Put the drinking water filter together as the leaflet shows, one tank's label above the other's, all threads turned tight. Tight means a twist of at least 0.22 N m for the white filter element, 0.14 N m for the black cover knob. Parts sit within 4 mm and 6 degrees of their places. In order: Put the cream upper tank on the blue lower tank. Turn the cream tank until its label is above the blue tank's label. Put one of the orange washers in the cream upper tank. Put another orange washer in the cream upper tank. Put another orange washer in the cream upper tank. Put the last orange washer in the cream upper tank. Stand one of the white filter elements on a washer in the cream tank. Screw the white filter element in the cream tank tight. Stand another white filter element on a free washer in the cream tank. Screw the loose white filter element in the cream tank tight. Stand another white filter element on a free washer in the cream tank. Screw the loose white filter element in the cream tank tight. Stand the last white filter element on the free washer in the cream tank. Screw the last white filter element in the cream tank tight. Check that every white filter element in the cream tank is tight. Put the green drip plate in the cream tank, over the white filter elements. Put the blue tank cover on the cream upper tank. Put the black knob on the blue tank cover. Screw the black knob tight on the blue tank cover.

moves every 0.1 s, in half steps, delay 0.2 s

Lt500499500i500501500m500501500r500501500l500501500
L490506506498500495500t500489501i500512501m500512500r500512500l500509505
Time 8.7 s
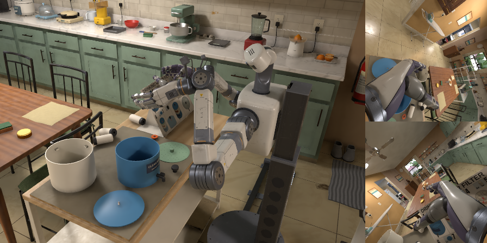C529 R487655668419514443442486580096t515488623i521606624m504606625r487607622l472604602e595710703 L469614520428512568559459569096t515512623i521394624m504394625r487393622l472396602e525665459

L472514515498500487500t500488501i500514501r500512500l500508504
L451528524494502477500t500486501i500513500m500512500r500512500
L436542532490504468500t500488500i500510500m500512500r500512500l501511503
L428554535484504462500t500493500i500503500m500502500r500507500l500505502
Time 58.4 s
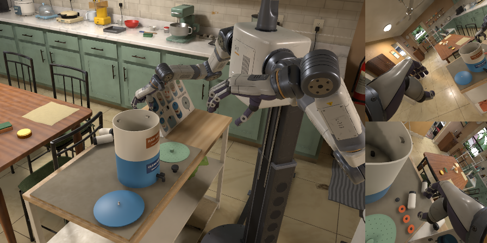C529 R458682605499600508400500491048t515515625i524578625m506578625r491540566l479539559e543644656 L529583416463591518582541460050t515486625i521421625m504421625r487420621l473418610e614612411

R524612562500504500500
R525612556
R522604552
R518580539
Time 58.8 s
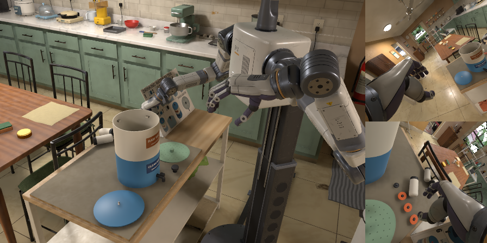C529 R463708619500600508400501494048t515515625i524578625m506578625r491540566l479539559e559645657 L529583416463591518582541460050t515486625i521421625m504421625r487420621l473418610e614612411

R513558527
R506532514
hold
R500500500
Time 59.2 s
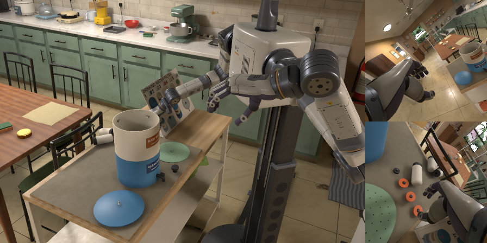C529 R466721625500600508400501494048t515515625i524578625m506578625r491540566l479539559e562646656 L529583416463591518582541460050t515486625i521421625m504421625r487420621l473418610e614612411

hold
hold
R503520508502502501500
R505540516
R506550519
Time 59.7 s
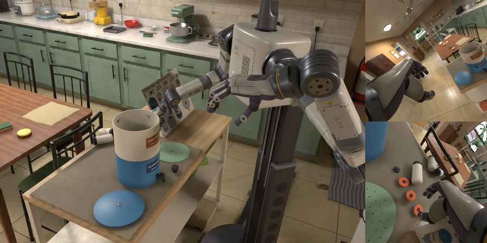C529 R466722626500600509400500494048t515515625i524578625m506578625r491540566l479539559e563647655 L529583416463591518582541460050t515486625i521421625m504421625r487420621l473418610e614612411

R505546516
R505538512
R503528504
R500516500
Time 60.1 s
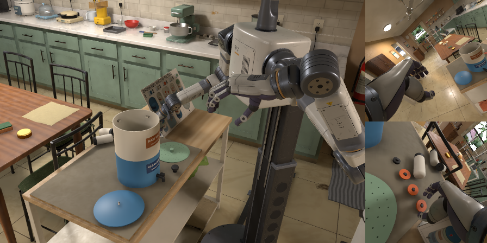C529 R468731629500600509400500495048t515515625i524578625m506578625r491540566l479539559e563649653 L529583416463591518582541460050t515486625i521421625m504421625r487420621l473418610e614612411

hold
R500500500
Rt500506500i500495500m500495500
hold
Rt500506500i500495500m500495500
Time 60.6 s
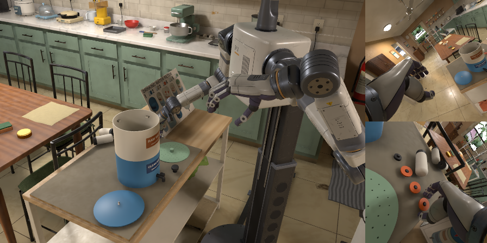C529 R468734629500600509400500495047t515516625i524578625m506578625r491540566l479539559e563650651 L529583416463591518582541460050t515486625i521421625m504421625r487420621l473418610e614612411

Rt500501500i500499500m500499500
Rt501511498i499494499m500495499r499500499l500500499
Rt500502500i500497500m500497500r499500500l500500501
Rt501513497i499493499m500493498r500500499l500500499
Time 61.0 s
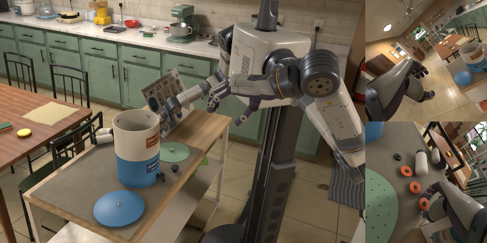C529 R468734629500600509400500495036t515521625i524573625m506573625r491540566l479539559e563650651 L529583416463591518582541460050t515486625i521421625m504421625r487420621l473418610e614612411

Rt502521494i499490498m500490497r500500497l500500497
Rt502520494i499491498m500492497l501500497
Rt501516496i499492498m500492498r500500497l501500497
Rt500512497i499494498m500493498r500500497l501501498
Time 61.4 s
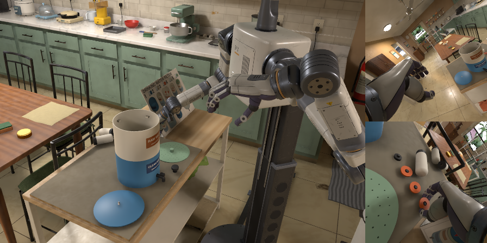C529 R468734629500600509400500495029t515526624i524569625m506570625r490540564l479539558e563650651 L529583416463591518582541460050t515486625i521421625m504421625r487420621l473418610e614612411

Rt500509498i499495499m500495499l500500498
Rt500507499i500497500m500496499r500500497l500500498
Rt500505499m500497499l500500498
R500490500t500504499i500498499r500501498l500501498
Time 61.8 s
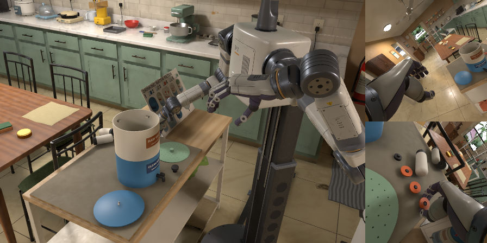C529 R468734629500600509400500495029t515525624i524569625m506570625r490540561l479540555e563650651 L529583416463591518582541460050t515486625i521421625m504421625r487420621l473418610e614612411

R500474500t500503500i499499500m500498500r500502500l500501499
R491458495t500502500l500501501
R476448485t500504500r500501502l500500502
R457436473500502500500t500504499e468492510
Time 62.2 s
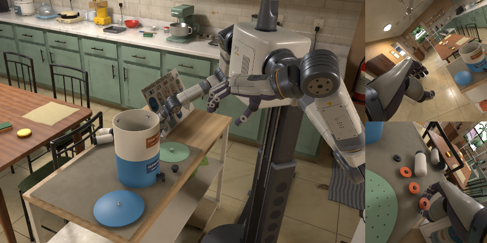C529 R467730629499600509400500495031t515524624i524570625m506570625r490541559l479540553e563648653 L529583416463591518582541460050t515486625i521421625m504421625r487420621l473418610e614612411

R442418465500504500500t500503499m500499499e454494506
R436404458500506500500t500502499r500499501l501500501e445500498
R436398453498508499500t500501500i500499500r500499502l501499502e440504494
R442398452498512499500t500502500e436508485
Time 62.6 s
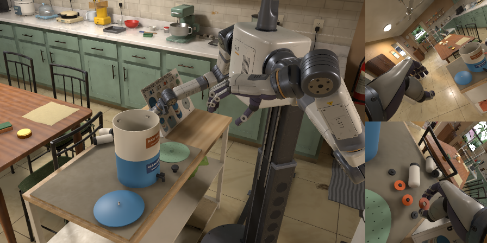C529 R460719625499600509400500496031t515524624i523570626m506571626r490542560l478540555e558647654 L529583416463591518582541460050t515486625i521421625m504421625r487420621l473418610e614611411

R443392450500514500500t500505499i500498499m500498499
R450394449500516500500m500498500r499500499l500501499
R453392446498518499500t500504499
R460394443498520499500t500506499i500497500m500497500
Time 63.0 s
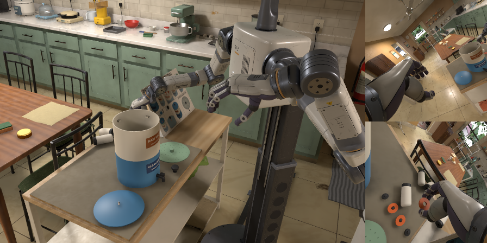C529 R448697615500600508400500504031t515524624i523570626m506570625r490541562l479539556e545649652 L529583416463591518582541460050t515486625i521421625m504421625r487420621l473418610e614611411

R465394441497524501500t501508499i500496500m500495499r500501498l500500498
R473398439497528501500r500501497
R481402436498532499500t500506499i500497499m500496499l500501498
R489404434498534499500t500504499i499498499m500497499
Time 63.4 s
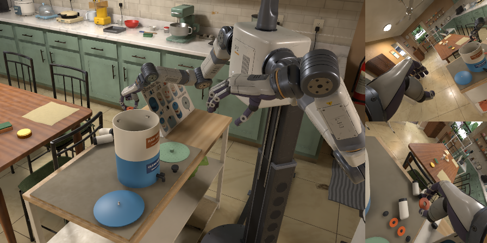C529 R439675604501600507402500518030t515525624i524569626m506570625r490541561l479540555e528651642 L529583416463591518582541460050t515486625i521421625m504421625r487420621l473418610e614611411

R496410430497538501500t500503499i499499499m500498499l501500500
R494418420495528504500t500503500r500500502l501499501e409454459
R492440428496512507500t500502500m500499500l501499502e403392544
R503480481500512500500t500506499m500498499r500500502e420346610
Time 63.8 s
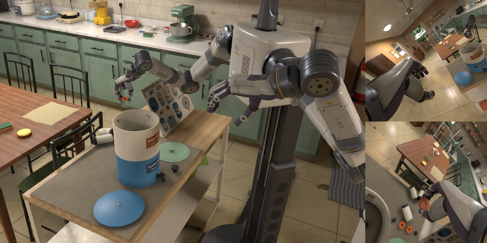C529 R437656590502600505409500541031t515524624i524569625m507570625r490542558l478541553e511651626 L529583416463591518582541460050t515486625i521421625m504421625r487420621l473418610e614611411

R513508518499516493500t500505499e457378588
R512506515499516493500t500504499i500499500e480440535
R508496493497510496500t500504499e484478496
R504488479498508499500t500506499i500498500e480476492
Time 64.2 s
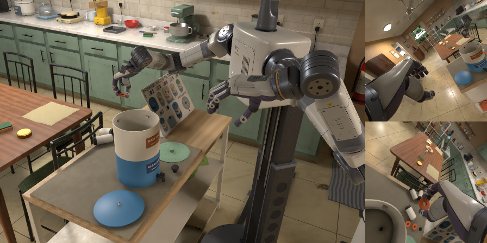C529 R437649583501600504415499552031t515524624i523570625m507570625r490541561l479540555e495626638 L529583416463591518582541460050t515486625i521421625m504421625r487420621l473418610e614611411

R502488479500508500500t500507499i500497500m499496500r500500499l500500499e477466497
R502490483500508500500t500508498i500496499r500501498l500501498e476458499
R503490486498508499500t500506499m500496499r500501497e476454499
R505488487498510499500t500504500i500498500m500497499e475448496
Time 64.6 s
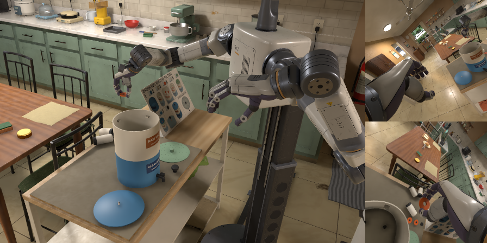C529 R438647580502600503418499557030t515525624i524570625m506571625r490541561l479540555e492622637 L529583415463591518582541460050t515486625i521421625m504421625r487420621l473418610e614612411

R510486467498518499500t500503500i500499500m500498499r500499500e460422481
R515484445497528501500t500502499r500499502l501499502e447400459
R517486428497534501500i499500500r500499503e443394436
R518500413499538502500t500502500m500499500r500500503l500499503e448416414
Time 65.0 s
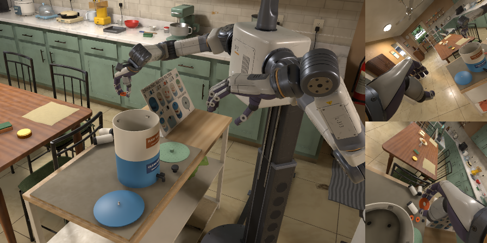C529 R440645575502600502425500566031t515524625i524569625m506570625r490542559l478541553e483605633 L529583416463591518582541460050t515486625i521421625m504421625r487420621l473418610e614611411

R519520404499538502500t500502500r500500503e455442391
R512542403499532502500t501506499i500498499m500498499r500500501e466464388
R505552412499524502500t500505499i500498500r500500499l501500500e478474396
R499550432497516501500t500504500i500499500e487484417
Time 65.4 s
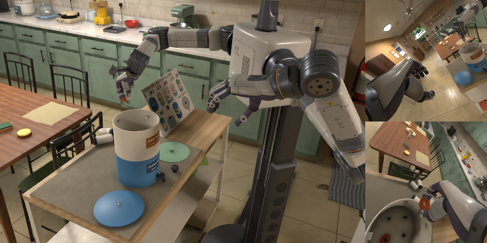C529 R443645559501600501441500581032t515523625i523570625m506570626r490541562l478540556e475593619 L529583415463591518582541460050t515486625i521421625m504421625r487420621l473418610e614612411

R496538455e494490443
R496522478500502500500m500498500e498492470
R498508495500500500500t500503499r500500501e499500488
Rt500502499
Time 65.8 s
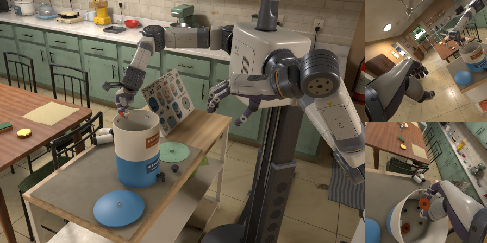C529 R443655544500600500452500588031t515524625i524570626m506570625r490541561l479540556e471589600 L529583415463591518582541460050t515486625i521421625m504421625r487420621l473418610e614612411

Rl500500501
Rt500501500r500500501
R501516498m500499500r500499502l500500501e499496493
R501540498e499498488
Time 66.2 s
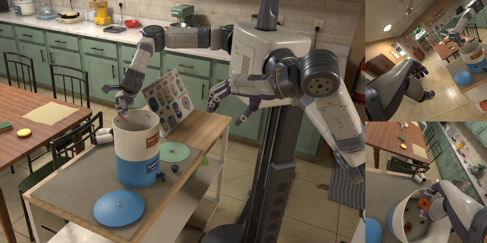C529 R443656544500600500452500588031t515524624i524570626m506570625r490541562l479540556e471589600 L529583416463591518582541460050t515486625i521421625m504421625r487420621l473418610e614612411

R500568500l500500501e500514487
R499588502
R501596503
R498592504
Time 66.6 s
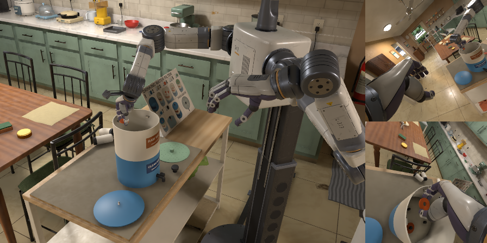C529 R443665544500600500452500588032t515523625i524569625m506570626r490540564l479540558e471592597 L529583415463591518582541460050t515486625i521421625m504421625r487420621l473418610e614612411

R500580504
R501566503e506532488
R500552500e507530490
R500544500r500500501e508532493
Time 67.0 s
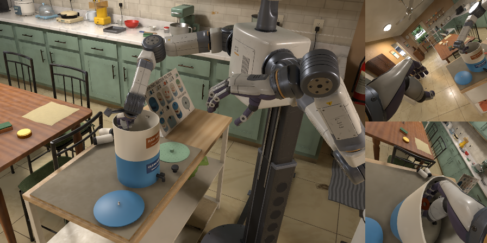C529 R443682544500600500452500588032t515523625i524569625m506570626r490540564l478540558e472600595 L529583416463591518582541460050t515486625i521421625m504421625r487420621l473418610e614612411

R500532500
R500516500
hold
hold
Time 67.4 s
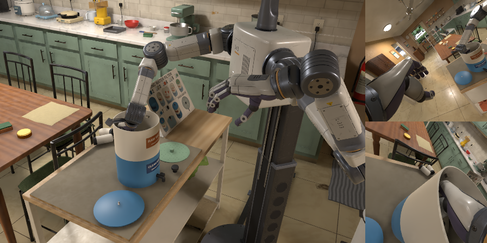C529 R443691544500600500452500588032t515523625i524569625m506570626r490540565l478540558e474606593 L529583416463591518582541460050t515486625i521421625m504421625r487420621l473418610e614612411

hold
R500504500
R500510500
R500514500
R500514500
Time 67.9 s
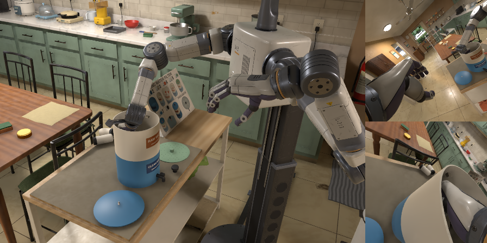C529 R443692544500600500452500588032t515523625i524569625m506570626r490540565l479540558e474607593 L529583416463591518582541460050t515486625i521421625m504421625r487420621l473418610e614612411

R500510500
hold
hold
hold
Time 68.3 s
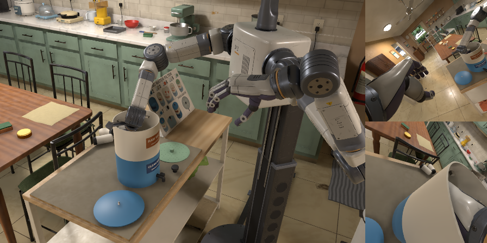C529 R443694544500600500452500588032t515523625i524569625m506570626r490540565l479540558e475608593 L529583416463591518582541460050t515486625i521421625m504421625r487420621l473418610e614612411

Rt500501500i501500500
Rt499500500i500499500m500499500
Rt500498500i500502500m500502500
Rt500496500i499505500m500505500
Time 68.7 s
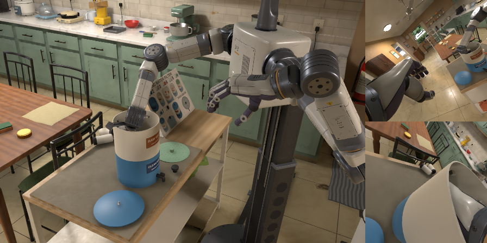C529 R443694544500600500452500588032t515523625i524570625m506570626r490540565l479540558e475609593 L529583416463591518582541460050t515486625i521421625m504421625r487420621l473418610e614612411

Rt500495500i500506500m500506500
Rm500503500l500500501
Rt500498500r500500501
hold
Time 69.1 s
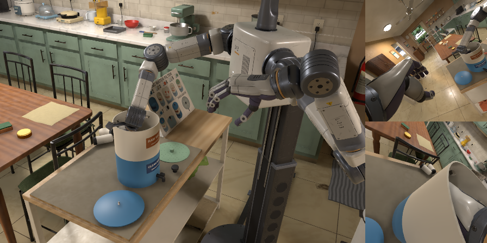C529 R443694544500600500452500588040t515519625i523574626m506575626r490540565l479540558e475609593 L529583416463591518582541460050t515486625i521421625m504421625r487420621l473418610e614612411

R500488500
R501464498t500501500l501499501
R499440497
R501428498
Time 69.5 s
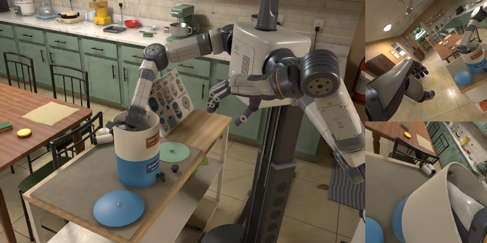C529 R443693544500600500452500588043t515518625i524576626m506576626r490540566l478540559e474608593 L529583416463591518582541460050t515486625i521421625m504421625r487420621l473418610e614612411

R501418498e490452515
R501406498e490444515
R498398499e492442516
R500398500e494446515
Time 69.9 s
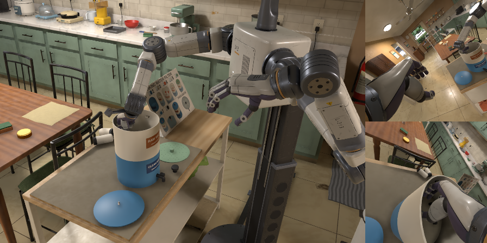C529 R443677544500600500452500588042t515519625i524576626m506576626r490540566l479539560e473601596 L529583416463591518582541460050t515486625i521421625m504421625r487420621l473418610e614612411

R501412503t500497500i500503500m500503500e496446512
R501438507e497448510
R501464523i500502500e501458523
R504478549500502500500e504472545
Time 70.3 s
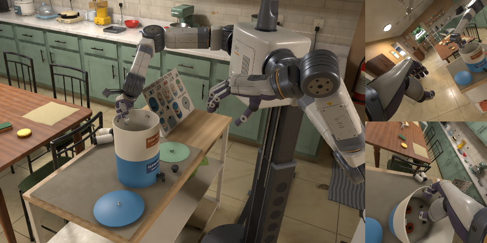C529 R443658544500600500452500588045t515517625i524577626m506577626r490540566l479539560e471589599 L529583416463591518582541460050t515486625i521421625m504421625r487420621l473418610e614612411

R507484582e509480577
R509484608500502500500e518486604
R513490626500502500500e528490619
R518500631e539492620
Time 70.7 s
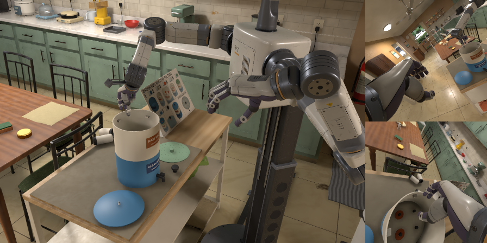C529 R444653556500600500453500588047t515516625i524578626m506578626r490540566l479539560e472582608 L529583415463591518582541460050t515486625i521421625m504421625r487420621l473418610e614612411

R522512631501504498500e547498617
R523524625e554508609
R527546618500504500500e555516594
R530572608500504500500e553534584
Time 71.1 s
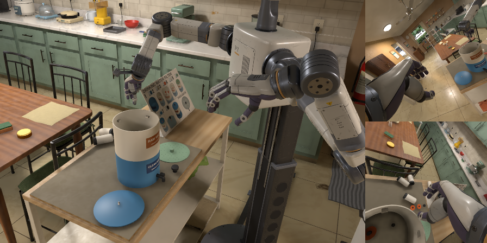C529 R448654583500600499455500589047t515516625i524578626m506578626r490540566l479539560e480581632 L529583416463591518582541460050t515486625i521421625m504421625r487420621l473418610e614612411

R529586592500506500500
R527602577500506500500
R526612559502506501500
R523620546502508501500
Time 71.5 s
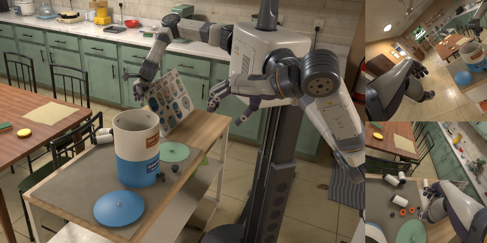C529 R454669603500600499457501591047t515516625i524578626m506579626r490540566l479539560e491586650 L529583416463591518582541460050t515486625i521421625m504421625r487420621l473418610e614612411

R522626536500508500500
R517626527500508500500
R516626522500508500500
R514620516500508500500e495570470
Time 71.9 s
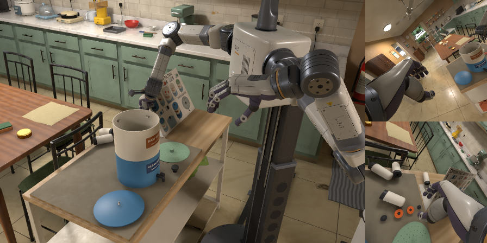C529 R458694613500600500462500593047t515516625i524578626m506579626r490540566l479539560e493596652 L529583415463591518582541460050t515486625i521421625m504421625r487420621l473418610e614612411

R512604511500508500500
R510580507500506500500
R505548503499504502500
R502520501
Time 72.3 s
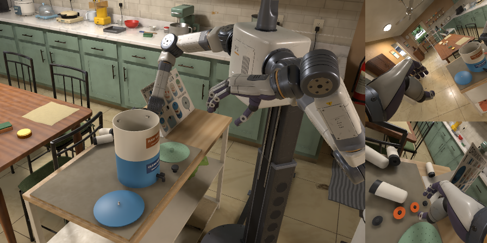C529 R461719616501600500468500595047t515516625i524578626m506579626r490540566l479539560e492612645 L529583416463591518582541460050t515486625i521421625m504421625r487420621l473418610e614612411

hold
hold
R501520503
R500540504
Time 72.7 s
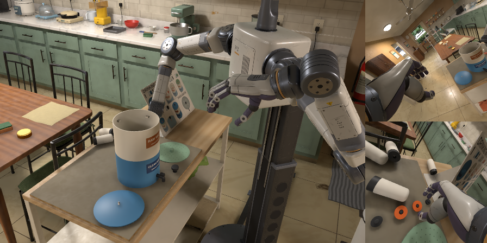C529 R461721616500600499469500595047t515516625i524578626m506579626r490540566l479539560e492614644 L529583416463591518582541460050t515486625i521421625m504421625r487420621l473418610e614612411

R498552504503500499500
R497548501
R499538502e496520478
R502526501
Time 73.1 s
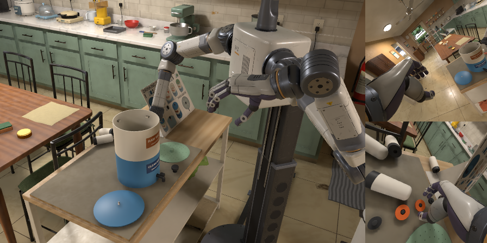C529 R461729617500600501469500595047t515516625i524578626m506579626r490540566l479539560e492618641 L529583416463591518582541460050t515486625i521421625m504421625r487420621l473418610e614612411

R500514500
hold
hold
Rt500506500i500495500m500494500
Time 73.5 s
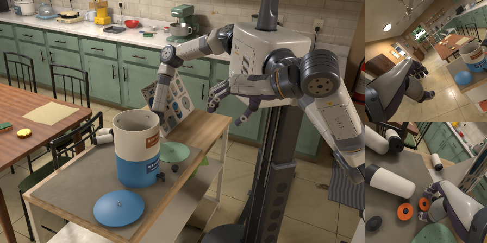C529 R461734617500600501469499595047t515516625i524578626m506579626r490540566l479539560e491621637 L529583416463591518582541460050t515486625i521421625m504421625r487420621l473418610e614612411

hold
Rt500506500i500495500m500494500
Rt500502499i500499499m500498499
Rt501511498i499494499m500494498r500500499l500500499
Rt502521494i499489498m500490496r500500497l500500497
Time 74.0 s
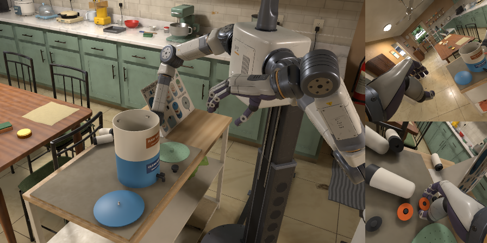C529 R461734617500600501469499595036t515522625i524573626m506572626r490540566l479539560e491621637 L529583416463591518582541460050t515486625i521421625m504421625r487420621l473418610e614612411

Rt503531490i498485497m500486495
Rt502526492i499489497m500489496r500500497l501500497
Rt502522494i499490498m500491498r500500497l501501497
Rt502517495i499492498m500493498
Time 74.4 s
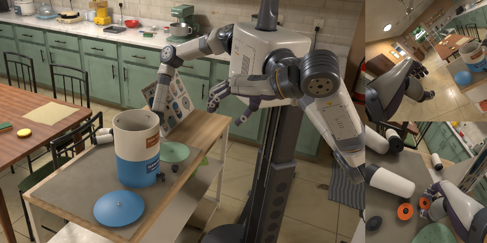C529 R461734617500600501469500595029t515525624i524570625m506569624r490540564l479539557e491621637 L529583415463591518582541460050t515486625i521421625m504421625r487420621l473418610e614612411

Rt502512497i499495499m500496499r500500497l500500498
Rt501509498i499497499m500497499r500500497l500500498
Rt501506499i500498500m500499500l500500498
Rt501502500i500499500m501500500r499501498l500501499
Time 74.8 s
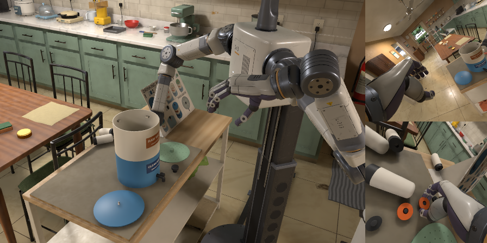C529 R461734617500600501469499595029t515525624i524570625m506569625r491540560l479540554e491621637 L529583416463591518582541460050t515486625i521421625m504421625r487420621l473418610e614612411

R498490499i500499500r499502500
R498474499l500501501
R495458502500494500500i500499500m500499500r500501502
R486446506500486500500
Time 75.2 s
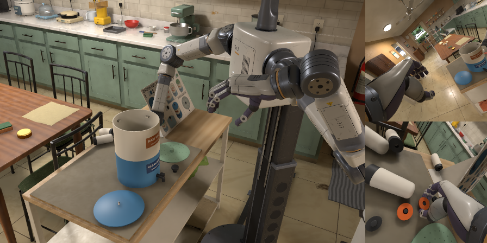C529 R461733617500600501469499595032t515523624i524571625m507570625r490541558l479540553e491621638 L529583416463591518582541460050t515486625i521421625m504421625r487420621l473418610e614612411

R480432508500474500500
R478416504498462499500e511438548
R484408501498452499500t500505499i499497499m500497499l500499501e519430555
R488404496500448500500e529432558
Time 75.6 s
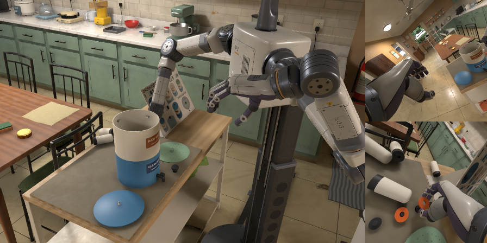C529 R459722618500600501460499592032t515524624i524571625m507570625r490541560l479541554e492614644 L529583416463591518582541460050t515486625i521421625m504421625r487420621l473418610e614612411

R497408489500446500500e539442559
R503410486500444500500t500506499i500497500e548448559
R507414481500440500500t500508498i500496499m499496499r500500499l501501499e555452558
R509420478500440500500t500509498r500501498l501501498e558458553
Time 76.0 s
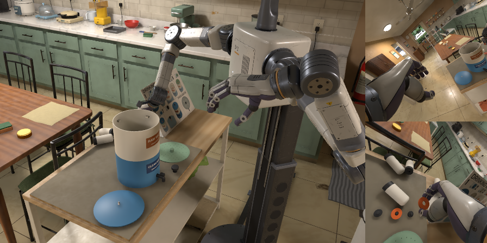C529 R456703617500600500430500572031t515524624i523571625m507570625r490542560l478540555e498600656 L529583416463591518582541460050t515486625i521421625m504421625r487420621l473418610e614612411

R511424474498438499500t500507498
R515428472498438499500t500507499r500501498
R518430466500436500500t500508498l500501499
R519434463500434500500t501511498i499494499m500495499r500500498
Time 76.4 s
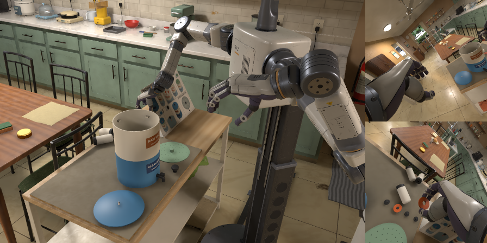C529 R458686612500600500407500537030t515525624i524570625m506569625r490542558l479541553e509592667 L529583416463591518582541460050t515486625i521421625m504421625r487420621l473418610e614612411

R519438460500434500500l500501499
R519442460500434500500r499501499
R519446456500434500500t500509498i499495499m500496499l500500499
R518452453498434499500t500507499i500496500m501497499
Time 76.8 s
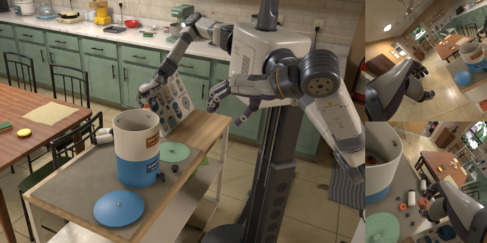C529 R462671604500600501401500485030t515525624i524570625m506569625r490542557l478542552e525588675 L529583416463591518582541460050t515486625i521421625m504421625r487420621l473418610e614612411

R517456450498432499500t500505499i500497500m501498499l500499500
R515460449500430500500r500499501l501499501
R514464447500430500500t500504500i499498500m500499500r500499502l501499502
R514468442500432500500t500503500r500498503l501499503
